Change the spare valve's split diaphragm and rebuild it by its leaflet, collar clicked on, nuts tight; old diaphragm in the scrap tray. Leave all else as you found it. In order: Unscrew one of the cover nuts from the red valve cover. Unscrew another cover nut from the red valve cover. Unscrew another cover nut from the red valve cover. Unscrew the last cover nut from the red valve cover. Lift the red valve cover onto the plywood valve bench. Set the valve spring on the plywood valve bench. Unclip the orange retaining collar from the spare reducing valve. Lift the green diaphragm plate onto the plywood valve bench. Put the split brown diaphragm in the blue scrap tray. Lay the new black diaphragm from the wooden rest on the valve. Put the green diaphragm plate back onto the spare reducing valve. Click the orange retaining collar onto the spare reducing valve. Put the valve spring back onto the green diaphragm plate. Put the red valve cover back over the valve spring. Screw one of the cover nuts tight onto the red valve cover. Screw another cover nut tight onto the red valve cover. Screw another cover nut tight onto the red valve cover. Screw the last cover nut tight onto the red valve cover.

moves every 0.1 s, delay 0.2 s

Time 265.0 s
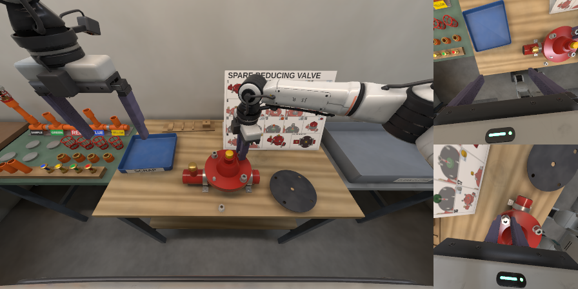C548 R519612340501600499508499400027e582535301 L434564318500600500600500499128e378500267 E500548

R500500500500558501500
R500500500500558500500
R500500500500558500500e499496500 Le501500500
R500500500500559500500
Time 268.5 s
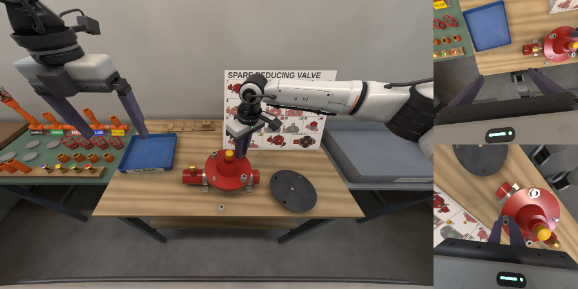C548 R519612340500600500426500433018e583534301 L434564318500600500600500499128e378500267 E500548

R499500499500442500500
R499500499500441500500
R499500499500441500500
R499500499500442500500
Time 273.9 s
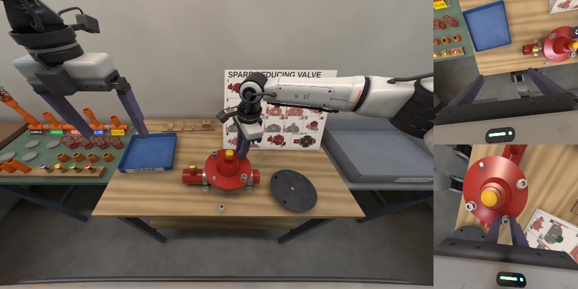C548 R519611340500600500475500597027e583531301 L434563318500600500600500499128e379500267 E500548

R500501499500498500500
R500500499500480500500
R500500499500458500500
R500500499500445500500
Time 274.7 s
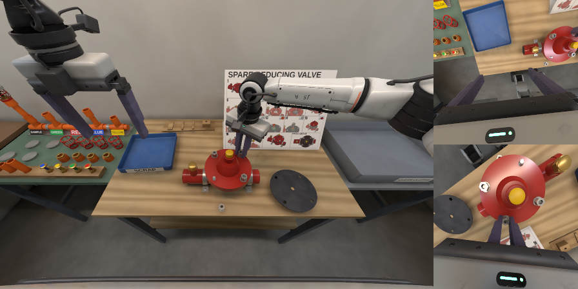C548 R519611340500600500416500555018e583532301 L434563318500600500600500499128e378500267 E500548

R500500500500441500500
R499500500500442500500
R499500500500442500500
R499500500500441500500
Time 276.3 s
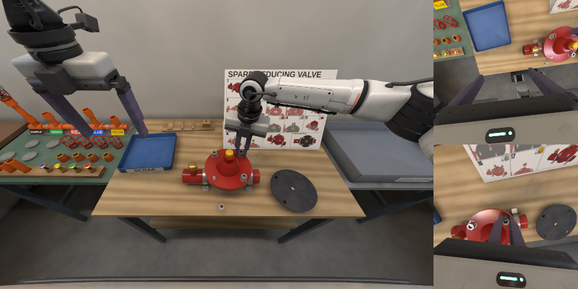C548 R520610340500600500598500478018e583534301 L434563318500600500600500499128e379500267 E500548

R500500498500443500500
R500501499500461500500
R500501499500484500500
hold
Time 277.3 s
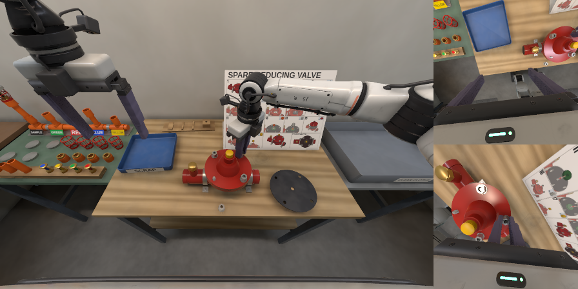C548 R519611340500600500571500571018e583535301 L434564318500600500600500499128e378500267 E500548

R500500500
R500499500500509500500
R500499500500531500500
R500500500500550500500
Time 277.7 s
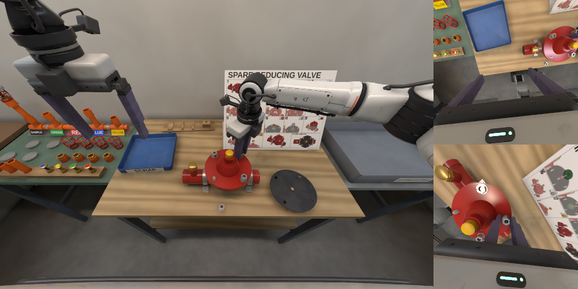C548 R519611340500600500572500569027e583535301 L434563318500600500600500499128e378500267 E500548

R500500500500557500500e500498500
R500500500500558500500
R500500500500559500500
R500501500500559500500
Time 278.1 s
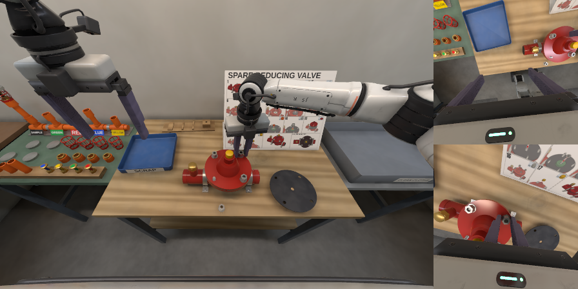C548 R519611340500600500600500504027e583535301 L434564318500600500600500499128e378500267 E500548

R500500501500558500500e500497499
R500500500500558500500
R500499500500558500500
R500499500500558500500
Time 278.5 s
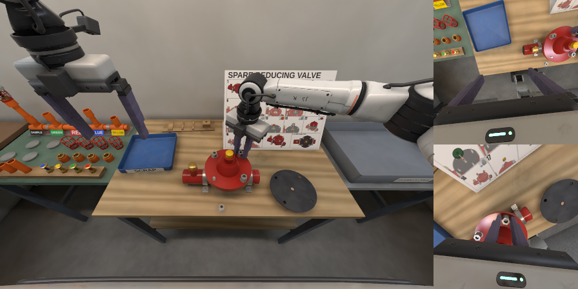C548 R519611340500600500575500434027e583534301 L434564318500600500600500499128e378500267 E500548

R500500500500558500500
R500501500500558500500
R500501500501559500500
R500500500501559500500e502496499
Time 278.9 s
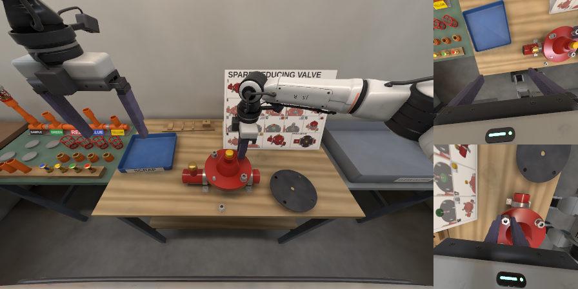C548 R519610340500600500487500401027e583533301 L434563318500600500600500499128e378500267 E500548

R500500500500558500500
R500500500500558500500
R500501500500558500500
R500500500500558500500
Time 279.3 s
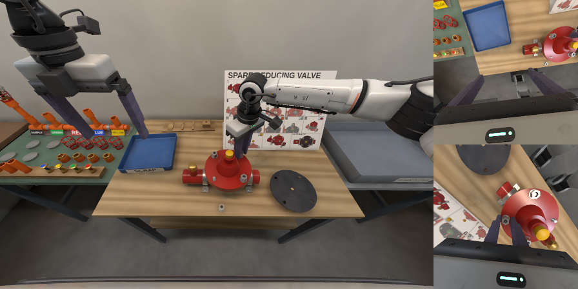C548 R519611340500600500415500447027e583533301 L434564318500600500600500499128e378500267 E500548

R500499500500558500500
R500500500500558500500e499494500
R500500500500559500500
R500499500500559500500
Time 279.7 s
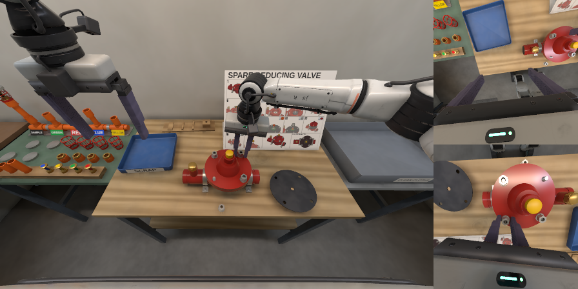C548 R519611340500600500405500530027e583533301 L434564318500600500600500499128e378500267 E500548

R500500500500558500500
R500500500500549500500
R500500500500527500500
hold
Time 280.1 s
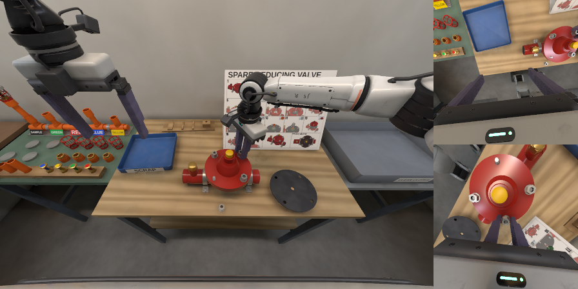C548 R519611340500600500453500588027e582531301 L434563318500600500600500499128e378500267 E500548

hold
R500500500500500500473
hold
hold
hold
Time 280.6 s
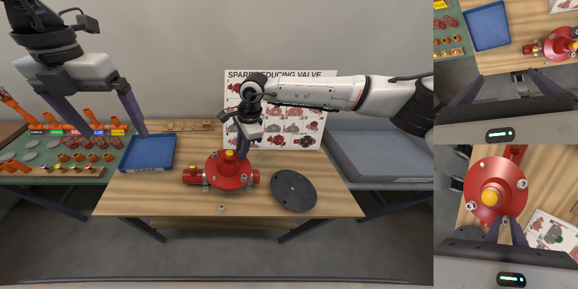C548 R519611340500600500475500597027e583531301 L434563318500600500600500499128e378500267 E500548

R500500499500498500500
R500500499500480500500
R500500499500458500500
R500500499500446500500
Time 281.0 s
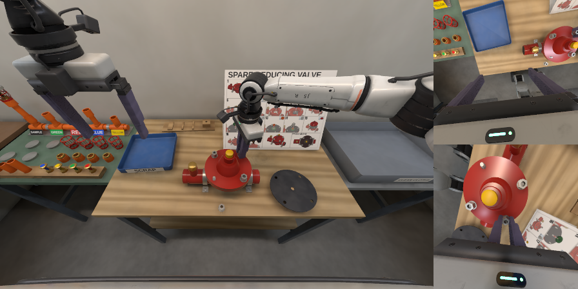C548 R519611340500600500474500597018e583531301 L434563318500600500600500499128e378500267 E500548

R500500500500444500500
R500500500500444500500
R500500500500444500500
R500500500500443500500
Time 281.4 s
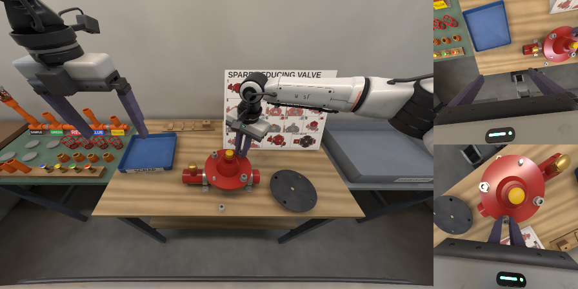C548 R519611340500600500423500564018e583532301 L434563318500600500600500499128e378500267 E500548

R500500500500443500500
R500500500500443500500e500499500
R499500500500444500500
R499499500500444500500
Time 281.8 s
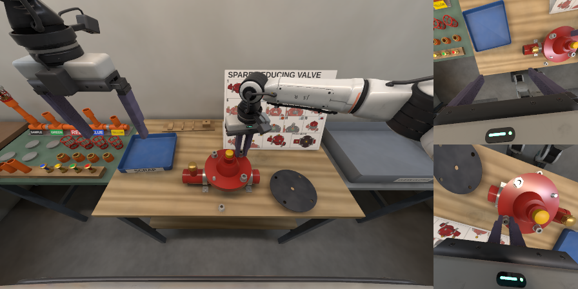C548 R519610340500600500403500475018e583533301 L434563318500600500600500499128e378500267 E500548

R499499500500443500500
R499499500500443500500
R499499499500443500500
R499499499500443500500
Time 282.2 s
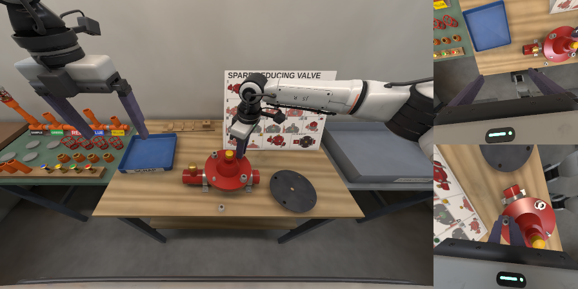C548 R520611340500600500455500411018e583534301 L434564318500600500600500499128e378500267 E500548

R499499499500443500500
R499499499500444500500
R499499499500444500500e500497500 Le500501500
R499499499500443500500
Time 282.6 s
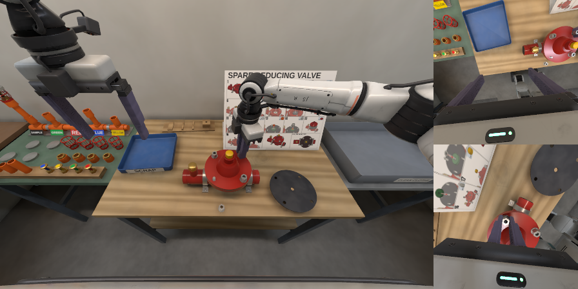C548 R520611340500600500537500407018e583534301 L434564318500600500600500499128e378500267 E500548

R499499499500443500500
R499499499500443500500
R499499499500443500500
R499499498499443500500
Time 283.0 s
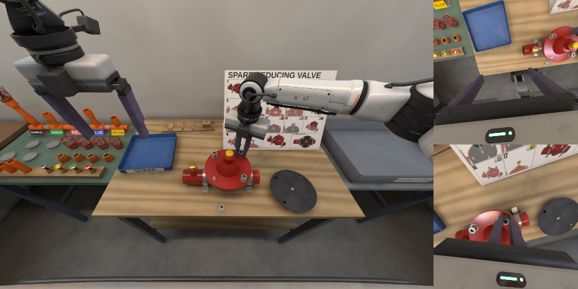C548 R520611340500600500590500456018e583534301 L434564318500600500600500499128e378500267 E500548

R500499498499445500500
R500499499500463500500
R500499499500485500500
hold
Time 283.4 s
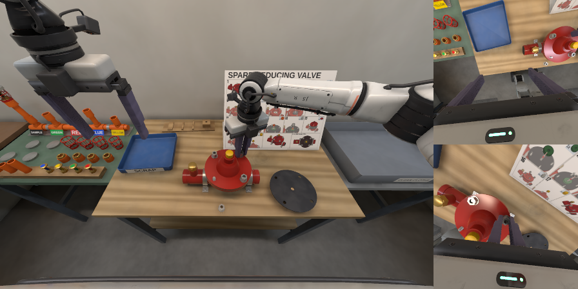C548 R519610340500600500588500548018e583535301 L434564318500600500600500499128e378500267 E500548

R500500499
hold
R500496499
R500491498
R504484493500503500500
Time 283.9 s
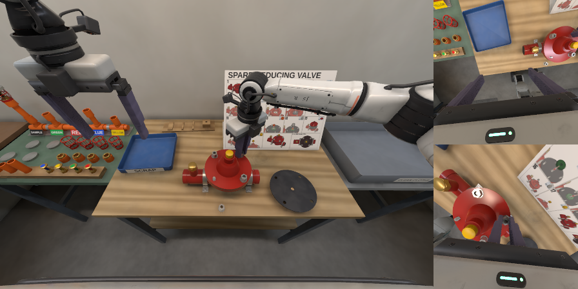C548 R519610340500600500581500559018e583535301 L434564318500600500600500499128e378500267 E500548

R508480486500507500500
R512484476500512500500
R514491465499517500500e524490488
R511497456499521500500
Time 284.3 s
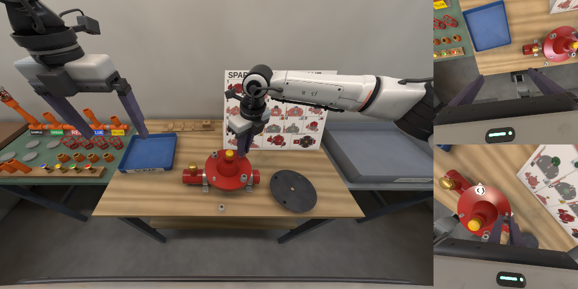C548 R521604337500600500584500555018e586532300 L434564318500600500600500499128e378500267 E500548

R505501450499523500500
R500504449499523500500
R496507451499522500500
R495517461499518500500
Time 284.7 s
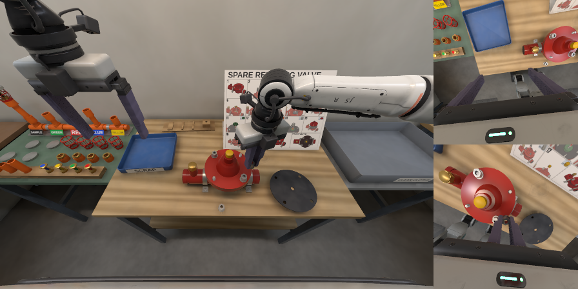C548 R525602319500600501596500528018e596529294 L434563318500600500600500499128e378500267 E500548

R496527472499513500500
R498538485499507500500
R499546496
R499549501e496524502
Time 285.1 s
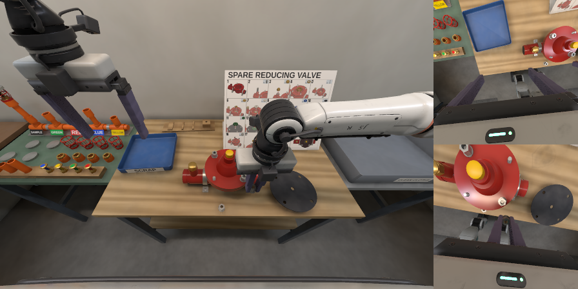C548 R524609302500600500600500502018e598532294 L434563318500600500600500499128e378500267 E500548

R500547502e494520502
R500539502e494519501
R500530501
R500518501
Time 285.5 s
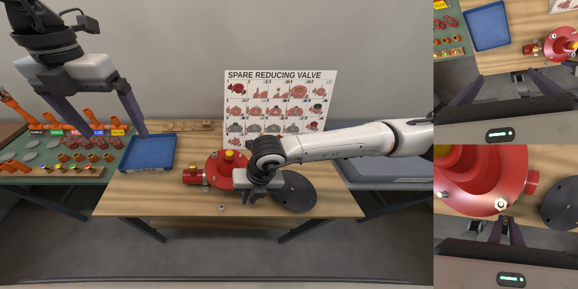C548 R523630301500600499600500500018e595542295 L434563318500600500600500499128e378500267 E500548

R500509500
R500503500
hold
R500500500500501500500
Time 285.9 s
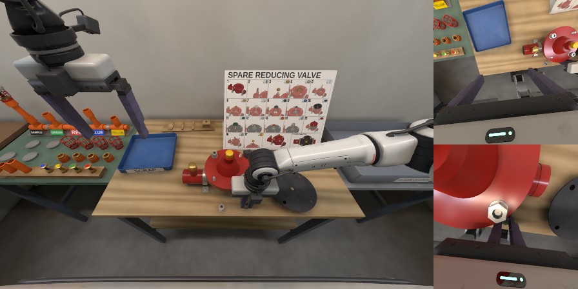C548 R523639301500600500600500500018e594547295 L434564318500600500600500499128e378500267 E500548

hold
hold
R500500500500500500510
R500500500500500500509
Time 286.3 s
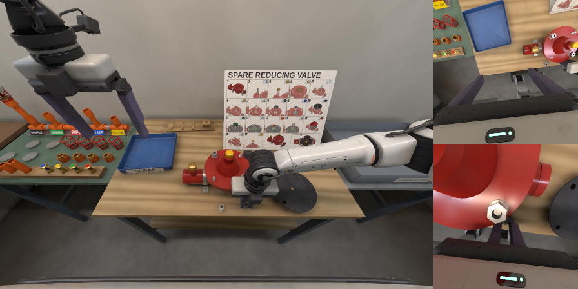C548 R523639301500600500600500499018e594547295 L434564318500600500600500499128e378500267 E500548

hold
hold
hold
R500493500
R500485500
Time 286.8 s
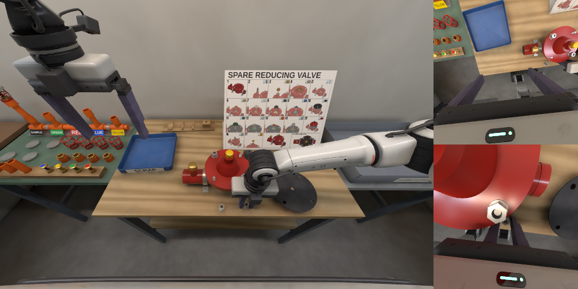C548 R523639301500600500600500499028e594547295 L434564318500600500600500499128e378500267 E500548

R500471499
R500458499
R500453499500506500500
R500454498500515500500
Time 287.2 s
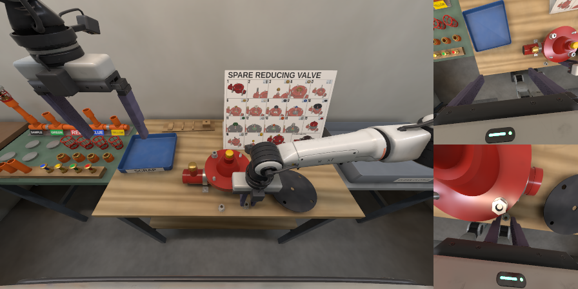C548 R523630301500600500600500499027e595544295 L434564318500600500600500499128e378500267 E500548

R499459499499528500500e502478499 Le500500500
R497465501499540500500e500480500
R491472502500549500500
R485478503500553500500
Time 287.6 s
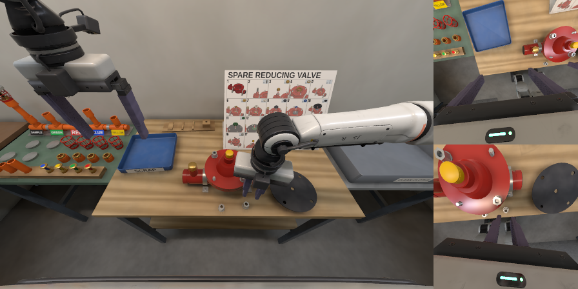C548 R523611301500600500595500468027e597534294 L434564318500600500600500499128e378500267 E500548

R476486506500555500500
R469493508499556500500
R464497509500557500500e465493515
R463499509500557500500
